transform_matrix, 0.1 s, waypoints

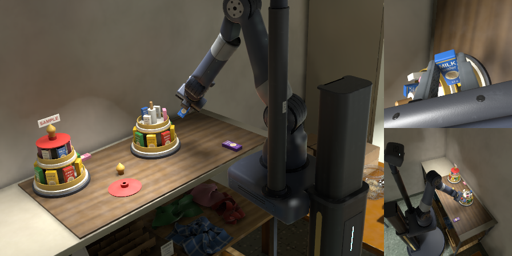R 523 71 190, 72 -26 -64, -68 -45 -58, 27. Base. Camera -922 1008 890, 76 -50 -42, -57 -82 -6
matrix: 0.143 -0.677 0.722 0.523 -0.853 -0.454 -0.256 0.071 0.501 -0.580 -0.643 0.190; gripper: 0.027
base: 0.000 0.000 0.000

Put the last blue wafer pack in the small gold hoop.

matrix: 0.331 -0.521 0.787 0.535 -0.678 -0.711 -0.185 0.097 0.656 -0.473 -0.589 0.198; gripper: 0.023
base: 0.000 0.001 0.000
